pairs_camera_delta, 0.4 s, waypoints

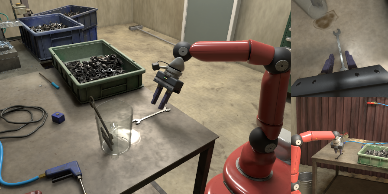R 48 27 996, -42 89 18, -61 -43 67, 35. Camera 1359, 2 -86 -51

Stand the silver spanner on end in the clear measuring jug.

position x=-9 y=+31 z=+15 rotation rx=-0.3 ry=+0.7 rz=+0.0
